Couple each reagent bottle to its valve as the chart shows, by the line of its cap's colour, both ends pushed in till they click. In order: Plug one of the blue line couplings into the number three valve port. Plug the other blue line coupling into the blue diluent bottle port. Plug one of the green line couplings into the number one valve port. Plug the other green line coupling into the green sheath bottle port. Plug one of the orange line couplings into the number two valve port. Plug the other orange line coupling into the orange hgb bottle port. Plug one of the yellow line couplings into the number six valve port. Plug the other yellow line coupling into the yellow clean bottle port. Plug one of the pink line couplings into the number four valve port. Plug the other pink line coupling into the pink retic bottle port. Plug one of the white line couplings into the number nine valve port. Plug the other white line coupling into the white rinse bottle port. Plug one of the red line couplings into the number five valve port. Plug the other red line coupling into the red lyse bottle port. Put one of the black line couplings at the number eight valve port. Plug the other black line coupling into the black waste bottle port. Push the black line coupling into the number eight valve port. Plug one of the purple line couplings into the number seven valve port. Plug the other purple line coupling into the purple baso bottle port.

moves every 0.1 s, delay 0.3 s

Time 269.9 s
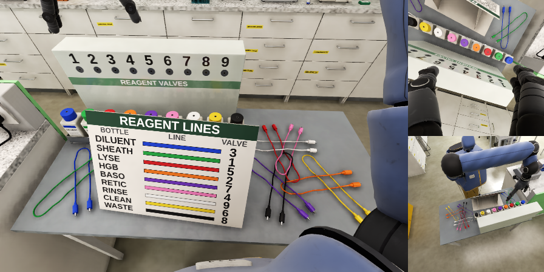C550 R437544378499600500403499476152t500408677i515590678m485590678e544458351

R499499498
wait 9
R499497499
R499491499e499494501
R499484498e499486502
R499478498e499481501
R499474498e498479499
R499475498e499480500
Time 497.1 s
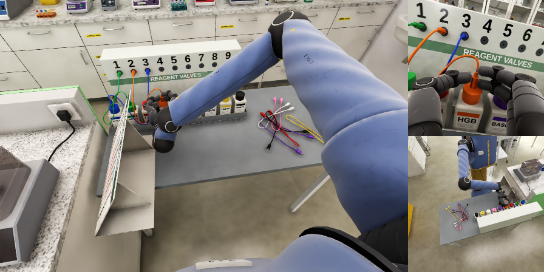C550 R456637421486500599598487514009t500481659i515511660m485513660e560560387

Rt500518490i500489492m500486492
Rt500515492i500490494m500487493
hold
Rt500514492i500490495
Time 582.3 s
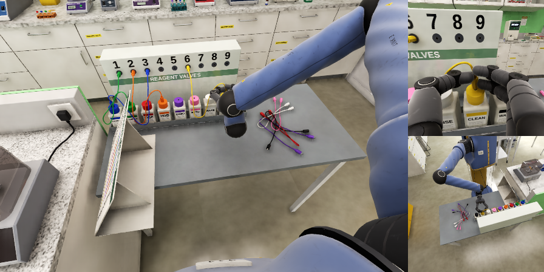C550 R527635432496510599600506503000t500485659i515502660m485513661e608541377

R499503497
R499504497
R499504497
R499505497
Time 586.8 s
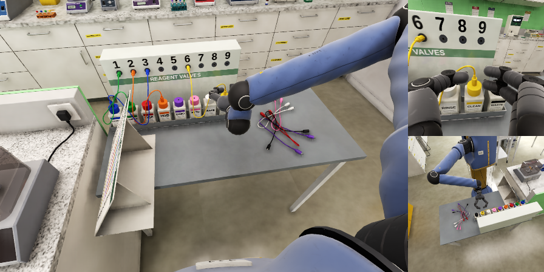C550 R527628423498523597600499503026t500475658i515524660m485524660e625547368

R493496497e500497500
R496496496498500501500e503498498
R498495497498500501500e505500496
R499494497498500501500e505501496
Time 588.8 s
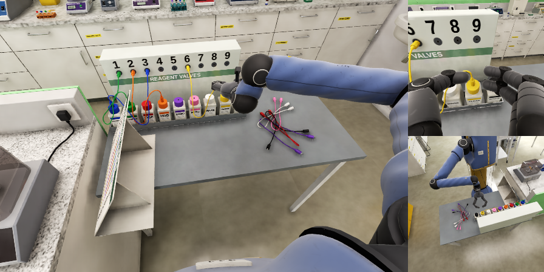C550 R529624424496542591600507501026t500475658i515524660m485524660e642581353

R517506517483506516500e527487478
R519507517482509517500
R519504514483513516500
R517501509485516514500e502487501
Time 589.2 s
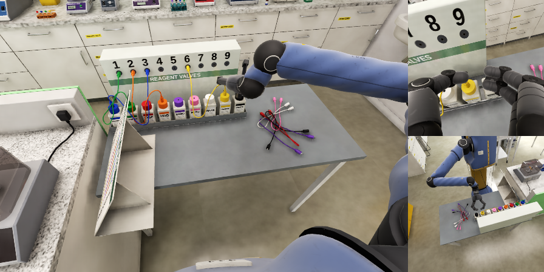C550 R536628431494560580596525489026t500475658i515524660m485524660e650576347

R516499505486518512500e499476506
R516498504487519512500e500470505
R516497503489519512500e503472501
R516497502490520513500e505474498
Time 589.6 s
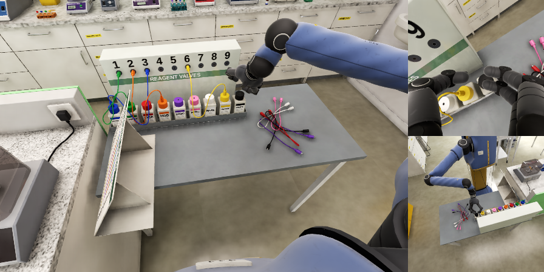C550 R544630435495574567585539464026t500475658i515524660m485524660e651572346

R515496500491521512500e504473500
R514495497492521510500
R512493496492522509500
R511493494492523509500e495465504
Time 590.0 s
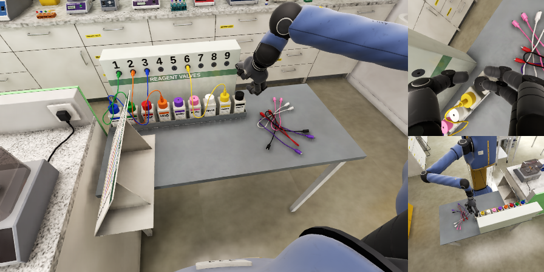C550 R551630436497583556560546434026t500475658i515524660m485524660e652559347

R511493494492524509500e497453501
R513492493493526511500e499456497
R513493492494526512500e505466491
R513492493496525512500e505472490
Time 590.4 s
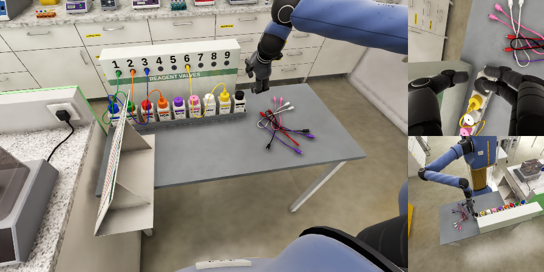C550 R556628434501588547528544415026t500475658i515524660m485524660e651550348

R513493494498525512500e509485488
R512493495499525512500e513499487
R514494497498525511500e511505490
R516494500498526510500e509505492
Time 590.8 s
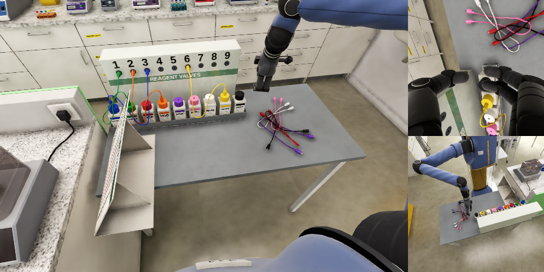C550 R563626432502592540484539409026t500475658i515524660m485524660e652532345

R517494503498528510500e506498493
R518494505498529510500e505492493
R519494507499528510500e505495493
R520496508499528509500
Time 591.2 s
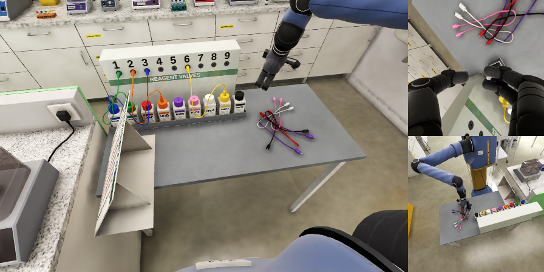C550 R570624431501593537443531424026t500475658i515524660m485524660e657532340

R521504511498526508500
R520512514496523506500
R520524518493519504500
R519532523490516503500
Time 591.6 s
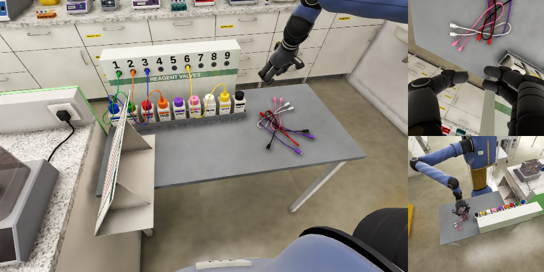C550 R580624436503594534410517460026t500475658i515524660m485524660e659531338

R519537525489514502500e476508526
R520539525488513502500e473511528
R520539523489512503500e473516527
R518539521491510503500e473517525
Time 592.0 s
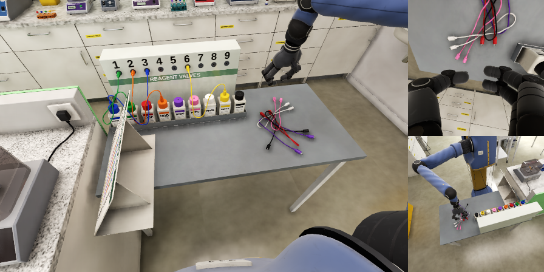C550 R588636444504598521402508481026t500475658i515524660m485524660e654534343

R513537516493507502500
R508535509496504501500
R503531503499502500500
R501526500
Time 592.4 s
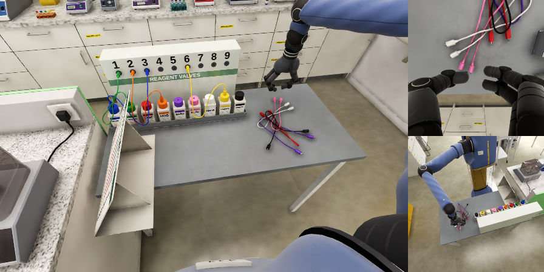C550 R598656454501600502400501498026t500475658i515524660m485524660e640541357

R499517499501500500500
R499509499
R499503499
hold
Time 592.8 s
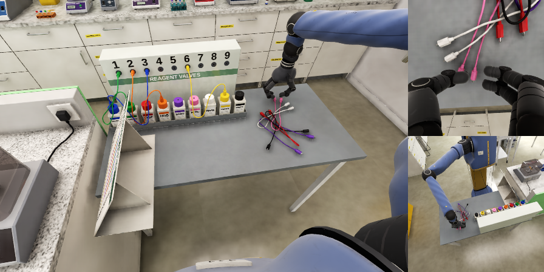C550 R599668455500600500400500500026t500475658i515524660m485524660e637546359

hold
R499498499
hold
hold
R500498499
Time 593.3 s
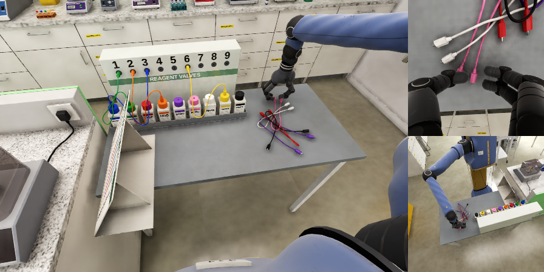C550 R599670455500600500400500500026t500475658i515524660m485524660e637548360

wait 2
R499498499
hold
R498499500t500498500i500502500m500502500
R497500503
R496503505
R496507507
R496509506
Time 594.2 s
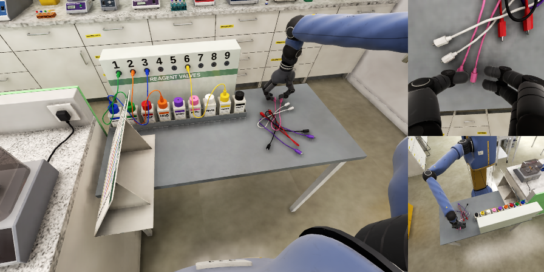C550 R599670456500600500400500500027t500474658i515524660m485524660e637548360

R496508503
R495506500
R493502499
R491501499
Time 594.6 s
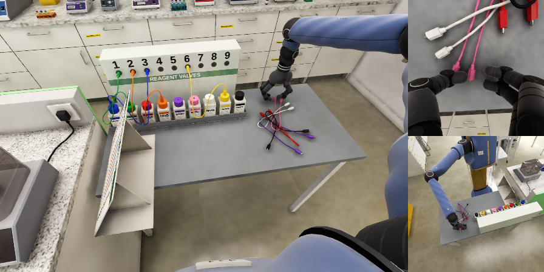C550 R597674459500600500400500500030t500473658i515525660m485525660e633550363

R490501499e492502505
R490501499
R491501500t500501501
R492501499
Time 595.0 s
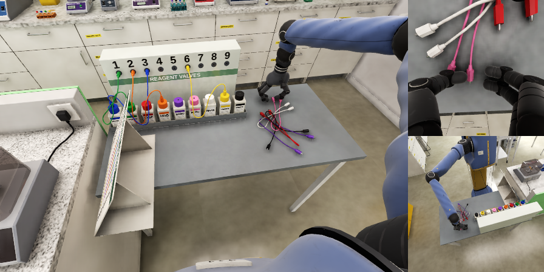C550 R595675460501600500400501500031t500472658i515525660m485525660e631551364

R493501499
R496501499
R498501499t500500499
R499501498
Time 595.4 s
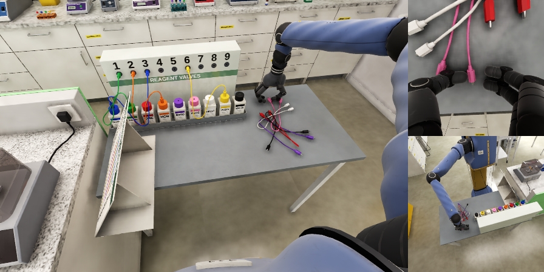C550 R591678460501600500400501500030t500473659i515525660m485525660e629552365

hold
R500501498
Ri500501501m500501501
hold
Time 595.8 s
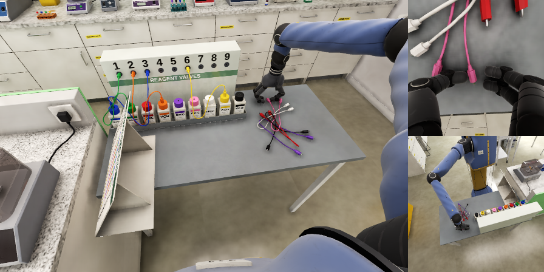C550 R590679460500600500400500500029t500473658i515525659m485525660e629553366

R500501498500498500500t500500501
R500500497500494500500m500502502
R501500495500490500500t500499501i500502502
R502500494500485499500
R503500493500482499500
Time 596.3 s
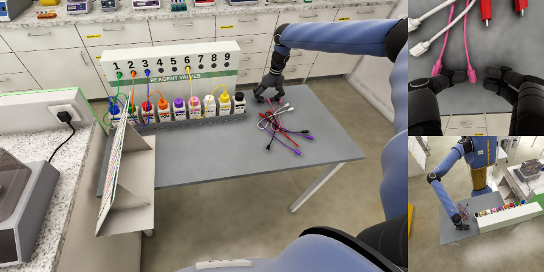C550 R590679461500600501400500499029t500473658i515525659m485525659e629553366

R502500493500481500500
R502500493500484500500m500502501
R501500494500487499500
R501500496500491499500
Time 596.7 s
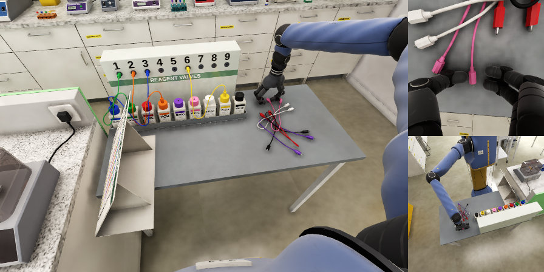C550 R591679459500600501403500474030t500473659i515526660m485525660e631551364

Rm500502501
Rt500501500
hold
hold
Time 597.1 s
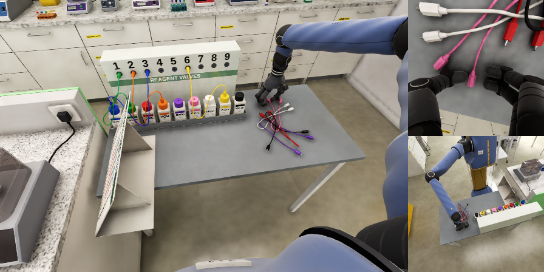C550 R591678457500600501409500458031t500472659i515526660m485526660e631550364

R500499498500499500500t500505500i500495501m500496501
R500499498500498500500i500495500m500495500
Ri500495500m500495500
Rt500503500i500494500m500494500
Ri500495500m500495500
Rt500503500i500495500m500495500
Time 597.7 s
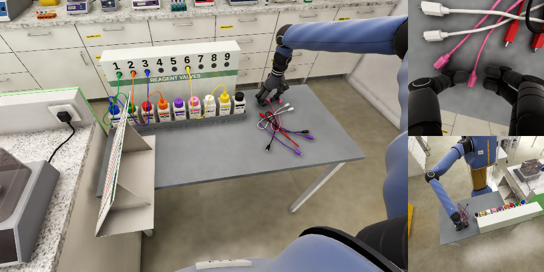C550 R591678457500600500410500457024t500476659i515523660m485523660e631550364

Rt500503500i500495500m500495500
Rt500504500i500495500m500495500
Rt500504500i500495500m500495500
Rt500499500i500495500m500495500
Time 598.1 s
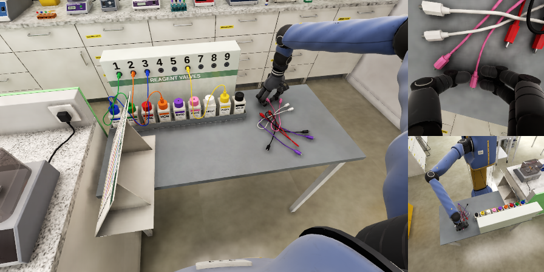C550 R591679457500600500410500457016t500479659i515517660m485517660e631550364

Ri500495500m500501500
Rt500502499i500498499m500498499
Rt500509496i500496497m500495497
Rt500513493i500493495m500491495
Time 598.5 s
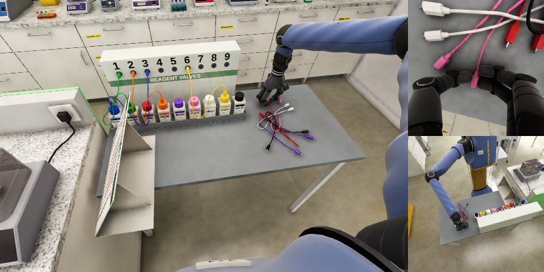C550 R591678457500600500410500457009t500482659i515513660m485513661e631550364

Rt500513493i500491495m500490495
hold
Rt500510495i500492496m500491496
Rt500508496i500494497m500492497
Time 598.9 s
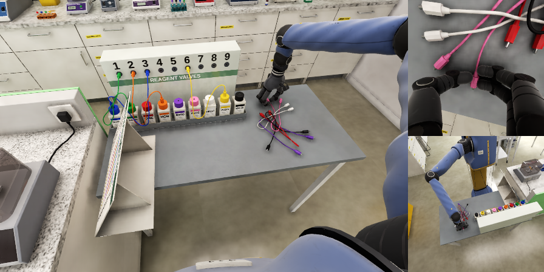C550 R591679457500600500410500457006t500483658i515511660m485513660e631550364

R499497499
R499495499i500493497
R500491499
R500488499
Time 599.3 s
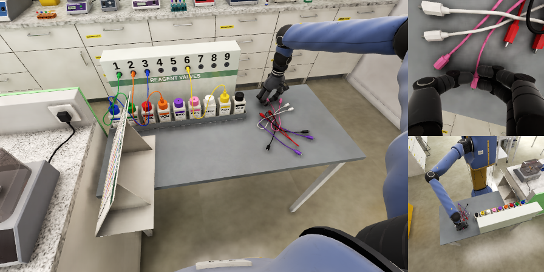C550 R591679457500600500410500457006t500484658i515511660m485513660e631550364

R499487499
R499488499e496495502
R499490499
R499493499
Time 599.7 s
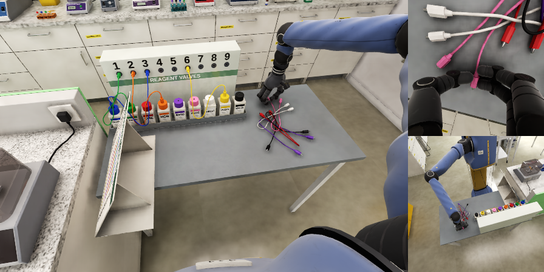C550 R591675457500600500410500457006t500483658i515511660m485513660e632548363

hold
R500499498
hold
hold
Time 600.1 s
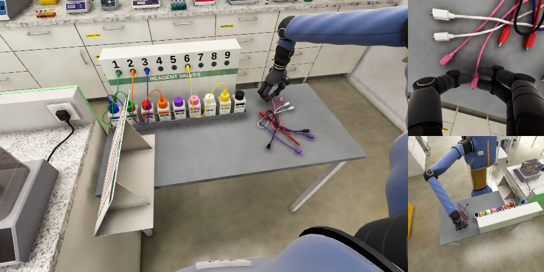C550 R591671457500600501410500457006t500483658i515511660m485513660e632545363

hold
hold
hold
hold
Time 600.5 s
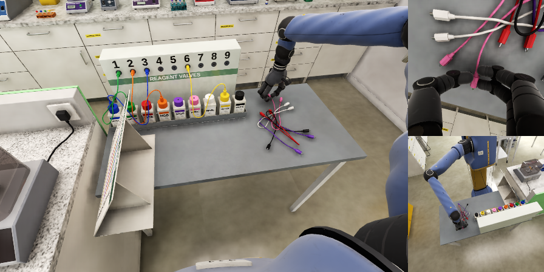C550 R591671457500600500410500457006t500483658i515511660m485513660e632545363

hold
hold
hold
hold
